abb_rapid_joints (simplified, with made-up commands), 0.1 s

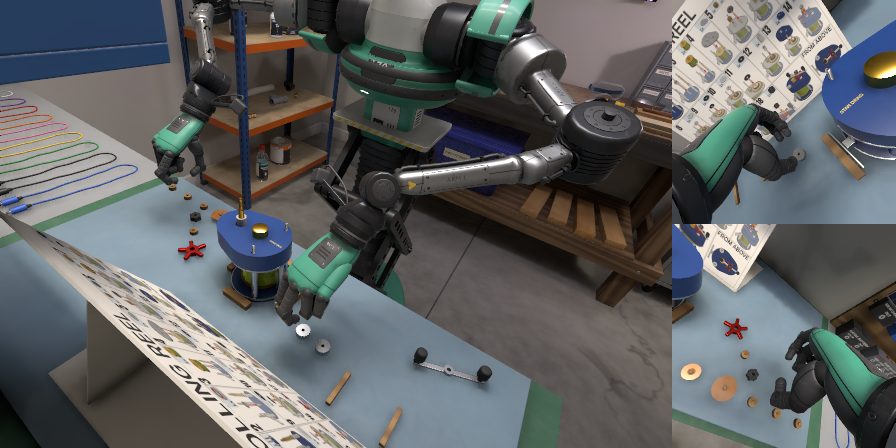R joints 92 67 -109 119 41 -54 72, 483 -234 113, 0 0 -100, 100 -1 0, 18, tips 17 24 106, 17 70 108, 7 43 74, -10 41 66, -21 39 59. L joints 74 49 -89 97 46 -49 52, 564 161 87, 1 -2 -100, -98 20 -2, 32, tips 15 -23 124, 24 -70 125, 6 -70 125, -10 -40 66, -22 -39 60. Torso joints 291. Base. Camera 857 358 525, -70 -38 -60, -56 82 12
T_ROB_R: MoveAbsJ [92.0,67.2,-109.3,118.8,41.2,-54.2,71.5], v10, fine, tool0;
T_ROB_R: g_MoveTo 17.7;
T_ROB_R: Set_thumb [16.8,23.8,106.4];
T_ROB_R: Set_index [16.9,69.7,107.7];
T_ROB_R: Set_middle [6.5,43.4,74.2];
T_ROB_R: Set_ring [-9.7,40.7,66.2];
T_ROB_R: Set_little [-21.4,39.0,59.3];
T_ROB_L: MoveAbsJ [74.2,49.3,-89.1,97.0,45.9,-49.1,52.0], v10, fine, tool0;
T_ROB_L: g_MoveTo 31.8;
T_ROB_L: Set_thumb [14.8,-23.3,124.3];
T_ROB_L: Set_index [23.8,-70.0,125.1];
T_ROB_L: Set_middle [6.3,-70.1,125.0];
T_ROB_L: Set_ring [-9.8,-40.4,66.2];
T_ROB_L: Set_little [-21.6,-39.3,59.8];
Set_torso [291.2];
Set_base [0.0,0.0,0.0];

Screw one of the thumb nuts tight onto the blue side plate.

T_ROB_R: MoveAbsJ [92.1,67.3,-109.3,118.8,41.2,-54.2,71.5], v10, fine, tool0;
T_ROB_R: g_MoveTo 18.2;
T_ROB_R: Set_thumb [17.0,23.4,106.4];
T_ROB_R: Set_middle [6.6,43.5,73.4];
T_ROB_R: Set_ring [-9.8,40.7,66.4];
T_ROB_R: Set_little [-21.6,39.3,58.6];
T_ROB_L: MoveAbsJ [70.6,47.1,-89.1,94.6,38.7,-50.4,59.4], v300, fine, tool0;
T_ROB_L: g_MoveTo 31.9;
T_ROB_L: Set_thumb [14.6,-23.3,123.8];
T_ROB_L: Set_middle [6.3,-70.2,125.0];
T_ROB_L: Set_ring [-9.6,-40.5,66.6];
T_ROB_L: Set_little [-20.6,-39.3,59.4];
Set_base [0.0,0.1,0.0];
